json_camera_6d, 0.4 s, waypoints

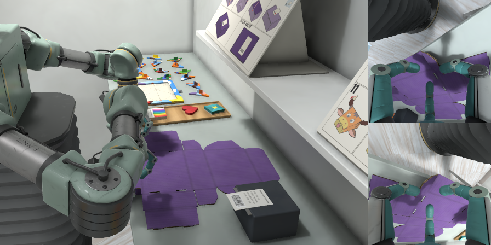R -132 151 989, -3 80 60, -13 -60 79, 44, tips 0 -30 131, 26 15 133, -26 15 133. L -162 45 1204, 2 96 27, -13 -26 96, 44, tips 0 30 131, 26 -15 133, -26 -15 133. Base. Camera 1386, 1 -90 -44
{"right": {"position": [-0.132, 0.151, 0.989], "rotation": [-0.991, 0.056, -0.120, -0.129, -0.601, 0.789], "gripper": 0.044, "thumb": [0.000, -0.030, 0.131], "index": [0.026, 0.015, 0.133], "middle": [-0.026, 0.015, 0.133]}, "left": {"position": [-0.162, 0.045, 1.204], "rotation": [-0.991, 0.055, -0.124, -0.135, -0.264, 0.955], "gripper": 0.044, "thumb": [0.000, 0.030, 0.131], "index": [0.026, -0.015, 0.133], "middle": [-0.026, -0.015, 0.133]}, "base": [0.000, 0.000, 0.000]}

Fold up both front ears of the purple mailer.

{"right": {"position": [-0.137, 0.119, 1.025], "rotation": [-0.991, 0.049, -0.124, -0.128, -0.605, 0.786], "gripper": 0.042, "thumb": [0.000, -0.027, 0.132], "index": [0.026, 0.015, 0.133], "middle": [-0.026, 0.015, 0.133]}, "left": {"position": [-0.156, 0.054, 1.157], "rotation": [-0.991, 0.052, -0.123, -0.133, -0.260, 0.957], "gripper": 0.041, "thumb": [0.000, 0.026, 0.132], "index": [0.026, -0.015, 0.133], "middle": [-0.026, -0.015, 0.133]}, "base": [0.000, 0.000, 0.000]}
